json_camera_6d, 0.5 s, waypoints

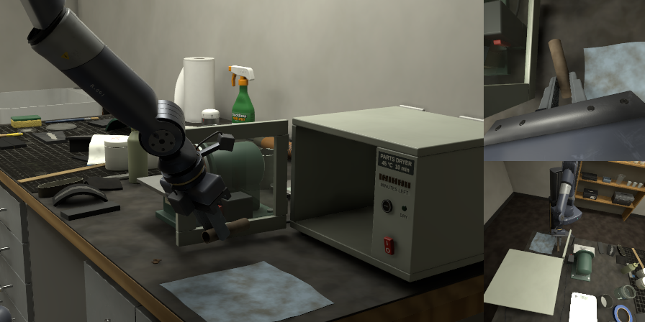R -44 118 1185, 35 75 55, 71 17 -68, 21. Camera 453, 0 -97 -23
{"arm": {"position": [-0.044, 0.118, 1.185], "rotation": [0.606, -0.635, 0.479, 0.713, 0.167, -0.681], "gripper": 0.021}}

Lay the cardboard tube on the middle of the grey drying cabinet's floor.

{"arm": {"position": [0.136, 0.101, 1.247], "rotation": [0.718, -0.660, 0.221, 0.459, 0.211, -0.863], "gripper": 0.017}}
